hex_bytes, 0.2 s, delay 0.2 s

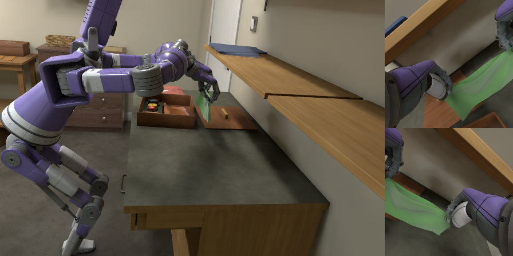R 107 387 1289, 19 98 1, 98 -19 5, 0, tips 17 47 120, 21 61 125, 4 60 125, -13 56 122. L 97 385 1474, 19 98 1, -98 19 -6, 0, tips 18 -49 120, 22 -61 125, 4 -56 123, -12 -55 122. Base. Camera 585, 4 38 92, 100 -9 0

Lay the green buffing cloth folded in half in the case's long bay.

93F8218127DF814804FFF8008008008008008008008008008008008006CA7E281C81C8097FFFFF800800800800800800800800800800800800800800800
